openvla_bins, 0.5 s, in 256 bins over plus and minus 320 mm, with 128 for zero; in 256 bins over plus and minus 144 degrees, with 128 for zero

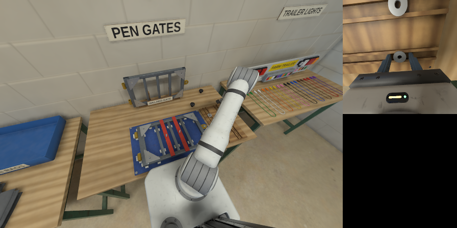R 436 -18 988, 0 63 77, -31 -73 60, 49. Base. Camera 776, 0 -63 -78

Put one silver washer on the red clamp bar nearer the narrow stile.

128 128 128 128 128 128 21 128 128 128
